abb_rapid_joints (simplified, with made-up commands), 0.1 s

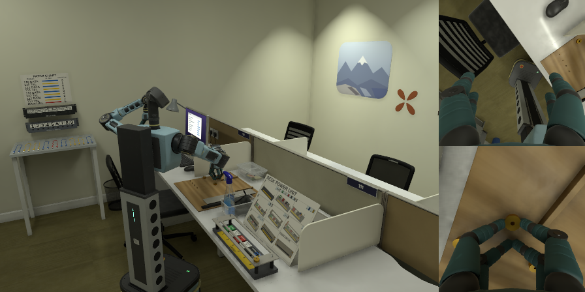R joints 57 17 -67 68 56 -88 135, 534 -89 774, 0 0 -100, 1 -100 0, 18, tips 18 -16 130, 19 19 130, -19 7 127, -19 -6 127. L joints 152 83 -114 126 -61 115 -22, 310 323 1126, 0 1 -100, 34 -94 0, 112, tips 19 66 131, 19 -66 131, -19 -66 131, -19 66 131. Torso joints 672. Base. Camera -1272 -1371 1672, 79 54 -28, 56 -83 -2
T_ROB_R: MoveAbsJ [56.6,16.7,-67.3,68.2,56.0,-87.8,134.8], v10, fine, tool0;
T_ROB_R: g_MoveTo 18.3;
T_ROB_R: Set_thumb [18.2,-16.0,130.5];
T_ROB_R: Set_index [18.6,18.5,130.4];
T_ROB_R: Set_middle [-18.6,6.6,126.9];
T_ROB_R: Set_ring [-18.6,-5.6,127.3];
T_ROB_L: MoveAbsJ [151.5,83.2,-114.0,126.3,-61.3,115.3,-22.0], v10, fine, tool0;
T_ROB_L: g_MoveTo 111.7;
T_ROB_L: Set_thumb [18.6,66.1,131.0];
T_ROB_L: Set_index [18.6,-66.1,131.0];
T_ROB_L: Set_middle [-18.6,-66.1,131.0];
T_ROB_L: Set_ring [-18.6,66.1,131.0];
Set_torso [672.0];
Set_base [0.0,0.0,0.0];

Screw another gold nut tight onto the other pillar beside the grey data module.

T_ROB_R: g_MoveTo 3.8;
T_ROB_R: Set_thumb [18.2,-4.8,126.3];
T_ROB_R: Set_index [18.6,-0.4,123.5];
T_ROB_R: Set_middle [-18.6,0.0,123.6];
T_ROB_R: Set_ring [-18.6,1.3,123.9];
Set_base [-0.1,-0.2,0.0];
